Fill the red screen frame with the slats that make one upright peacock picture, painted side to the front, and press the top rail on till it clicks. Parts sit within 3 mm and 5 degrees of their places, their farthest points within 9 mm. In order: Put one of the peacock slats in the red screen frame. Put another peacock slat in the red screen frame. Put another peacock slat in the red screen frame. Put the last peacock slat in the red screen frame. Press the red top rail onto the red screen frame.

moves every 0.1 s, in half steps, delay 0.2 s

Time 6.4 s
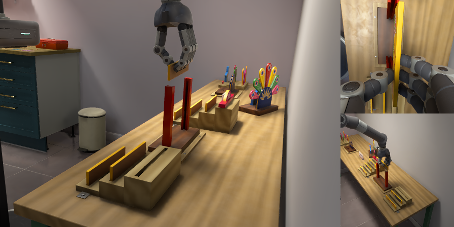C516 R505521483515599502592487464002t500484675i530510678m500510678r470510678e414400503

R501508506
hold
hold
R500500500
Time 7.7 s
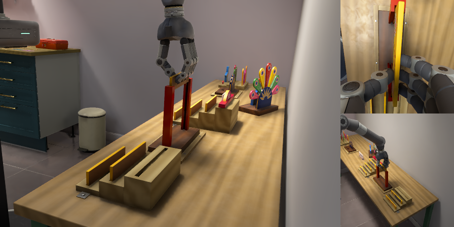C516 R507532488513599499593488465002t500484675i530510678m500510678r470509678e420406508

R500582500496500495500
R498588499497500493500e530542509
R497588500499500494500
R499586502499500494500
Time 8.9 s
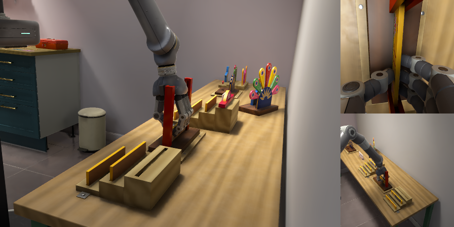C516 R506575488519598494592480465002t500484675i530510678m500510678r470510678e435430509

R498502499t500516493i500491496m500491496r500492496
Rt500505498i500497499m500497499r500497499
R500502500t500499500i500501500m500501500r500501500
R500502500t500498500i500502500m500502500r500502500
R500500500t500497500i500503500m500503500r500503500
R500494500t500496500i500504500m500504500r500504500
R500480500t500490500i500510500m500511500r500511500
R498462499t500493500
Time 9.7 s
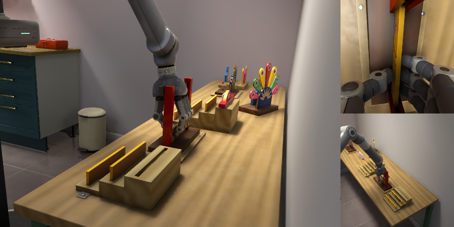C516 R506576488519598494592480465007t500482675i530513678m500512678r470512678e435430509

R500436500t500496500i500507500m500507500r500507500
R502416501
R500404500
R500400497
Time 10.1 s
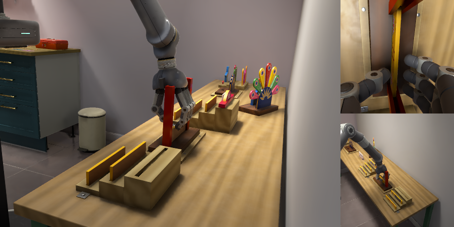C516 R506567488519598494592480465024t500475675i530522678m500522678r470522678e432424510

R500398500
R500400500499500502500
R500402500
R502410501e461464509
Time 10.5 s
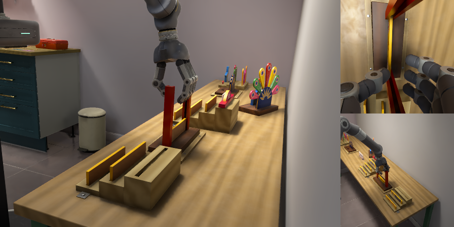C516 R506545488520598494591480465025t500475675i530523678m500523678r470523678e422410511

R502430501
R500454500
R501478498
hold
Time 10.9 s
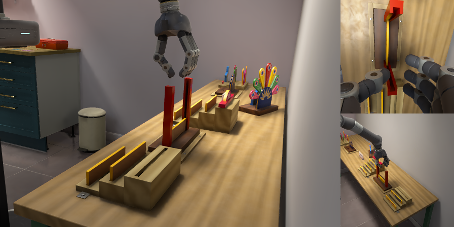C516 R506526488519598494592480465025t500475675i530523678m500523678r470523678e414402512

R500500500
hold
B500500501
B503500508
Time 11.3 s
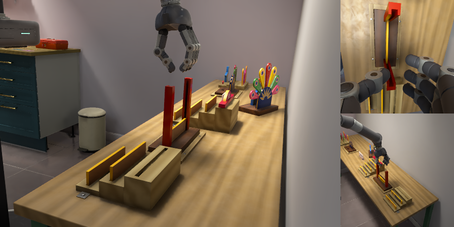C516 R506523488519598493592480465025t500475675i530523678m500523678r470523678e413401512

B508500521
B513500537
R502502504 B517501550
B521501560
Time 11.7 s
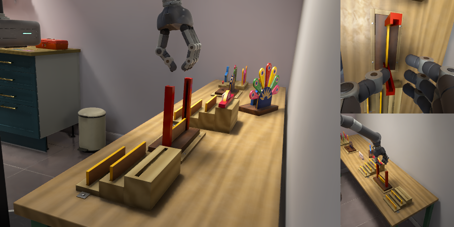C516 R508523494519598495593480469025t500475675i530523678m500523678r470523678e414401513

B524501565
R500500500 B525502569
B524502570
B523502564
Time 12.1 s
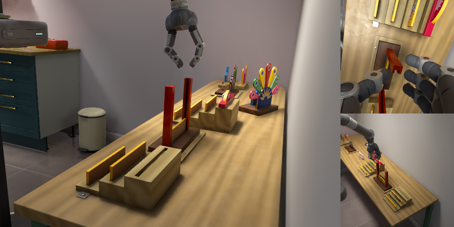C516 R515523524520598498597480487025t500475675i530523678m500523678r470523678e418401524

B521501557
B518501549
B513501537
R498498499 B508500523
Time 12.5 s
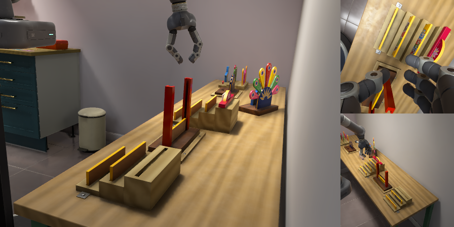C516 R515523555520598502598480506025t500475675i530523678m500523678r470523678e420401537

R501498496
hold
hold
R500500500
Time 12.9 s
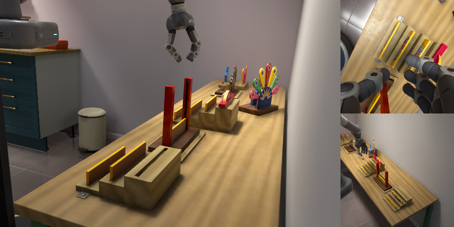C516 R515523564520598503597480512025t500475675i530523678m500523678r470523678e421401542

hold
hold
hold
hold
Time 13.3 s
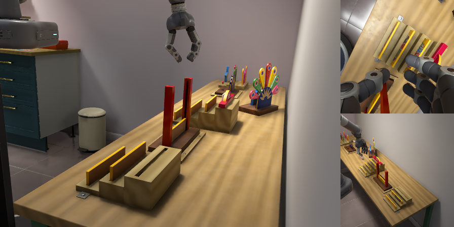C516 R515523564520598503597480512025t500475675i530523678m500523678r470523678e421401541

R500518503500508500500
R501538508500516500500
R501558516499522502500
R503574520499528502500
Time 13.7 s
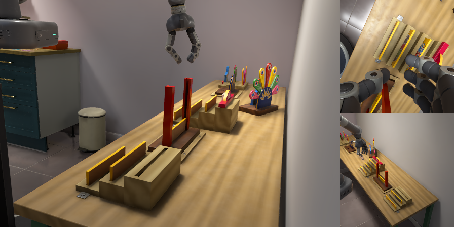C516 R515526564520598502598480508025t500475675i530523678m500523678r470523678e421402542

R503586520500532500500
R503592520500532500500
R503594517502530501500
R503596517502528501500
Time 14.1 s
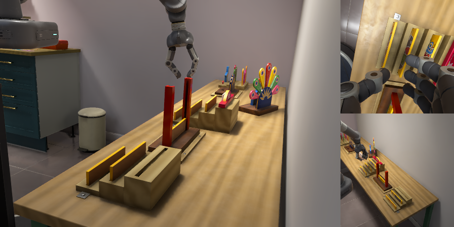C516 R515543568518598497597482486025t500475675i530523678m500523678r470523678e425413552

R501594513500522500500
R500586510500514500500
R501566506501508498500
R500544500501504498500
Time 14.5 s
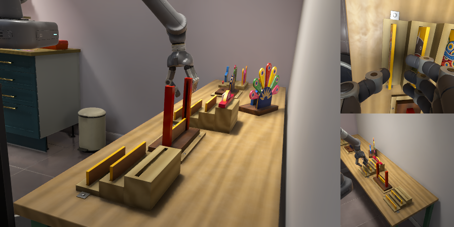C516 R516564571516599493593483468025t500475675i530523678m500523678r470523678e430430560

R498520499
hold
hold
hold
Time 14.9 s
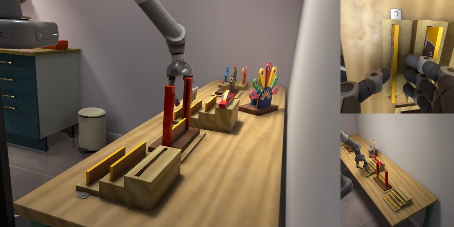C516 R516572572516598493592483465025t500475675i530523678m500523678r470523678e433438562

R501516498t500503500i500496500m500496500r500496500
R500532497t500504500i500495500m500495500e504526508
R500538497i500495500m500495500r500495500
R500530500t500504500i500495500m500495500r500495500
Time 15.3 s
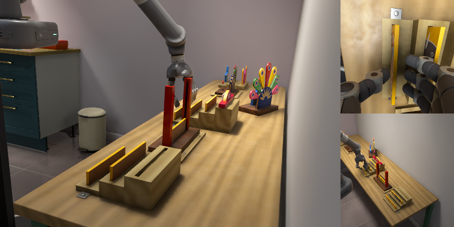C516 R516575572516598494592483465022t500476675i530521678m500521678r470521678e433439562

R500518500t500504500i500495500m500495500r500495500
Ri500495500m500495500r500495500
Rt500504501i500495500m500495500r500495500
Rt500504501i500495500m500495500r500495500
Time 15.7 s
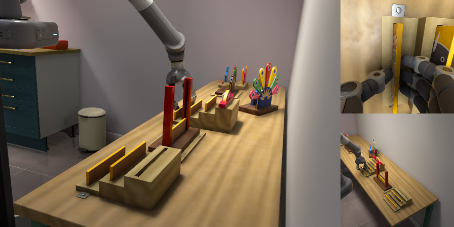C516 R516580572516598494592483465012t500480675i530515678m500515678r470515678e434444563

Rt500504500i500495500m500495500r500495500
Rt500500499i500494500m500495500r500495500
Rt500505498i500497499m500498499r500498499
Rt500514494i500494497m500494497r500495497
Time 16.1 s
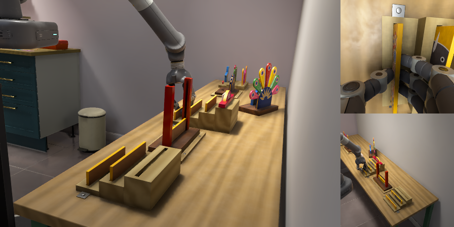C516 R516580572516598494592482465005t500482677i530511679m500511679r470511678e434444563

Rt500523490i500491495m500491495r500492496
Rt500524489i500490495m500489495r500490495
R500496500i500489495r500489495
R501480498
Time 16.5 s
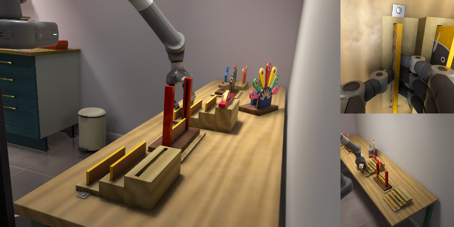C516 R516580572516598494592483465003t500484676i530510678m500510678r470510678e434444563

R501458498i500488495
R500430500
R500410500
R500398500
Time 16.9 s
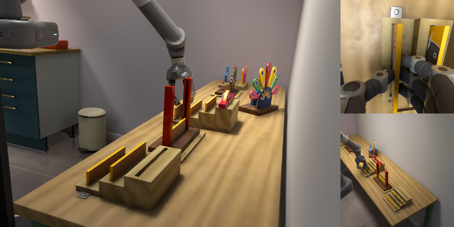C516 R516574571516598494592482465002t500484676i530510678m500510678r470510678e433440563

R498392499
R498390499
R500390497
R500394486
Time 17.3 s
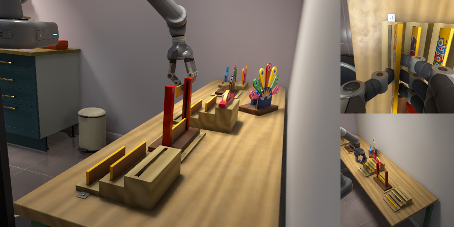C516 R516551571517598494592482465002t500484676i530510678m500510678r470510678e427426560

R498398469
R495414442502500501500
R494434419e484444454
R494460402503500502500e492452453
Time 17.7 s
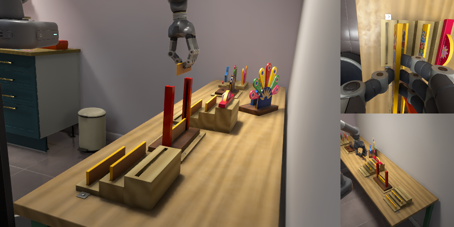C516 R515528567517598494592482465002t500484676i530510678m500510678r470510678e421412554

R491484395503500502500
R492496391502500501500
R490498390502500501500
R490498390503500502500
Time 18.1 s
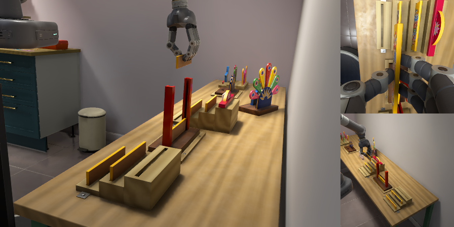C516 R513521544516599497592484465002t500485676i530510678m500510678r470510678e419400543

R490500390504500501500
R492500391
R490500390502500501500
R490500393503500502500
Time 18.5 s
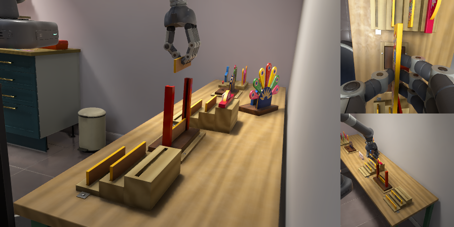C516 R511521520516599500592485464002t500485676i530510678m500510678r470510678e421394529

R492504401e515494454
R493512427502500501500e515502472
R496518458
R498514482
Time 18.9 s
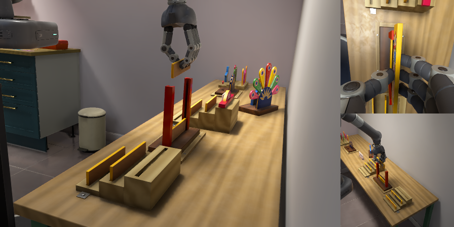C516 R509521497515599502592487464002t500485676i530510678m500510678r470510678e424391517

hold
hold
hold
R499516502501502498500
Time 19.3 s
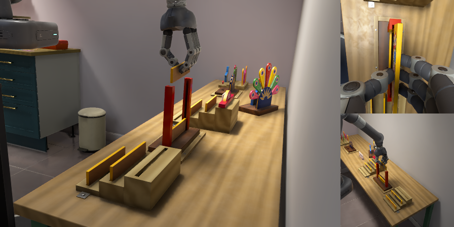C516 R509524493515599502593487464002t500485676i530510678m500510678r470510678e426392515

R499530502
R497528500499500502500
R498518499496500502500
R500518500493500503500
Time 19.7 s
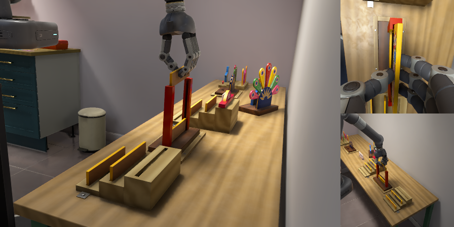C516 R509528494515599502592487464002t500485676i530510678m500510678r470510678e428393515

R500524503493500503500
R500538503493500503500
R500552503493500503500
R500566503
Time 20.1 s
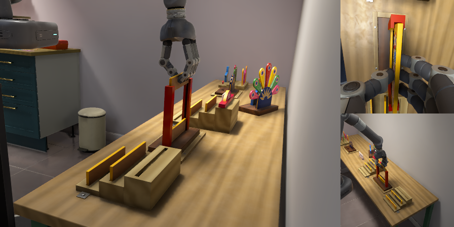C516 R509533494513599498592487464002t500485676i530510678m500510678r470510678e431396518

R500578503
R500584500
R500580500
R500568500
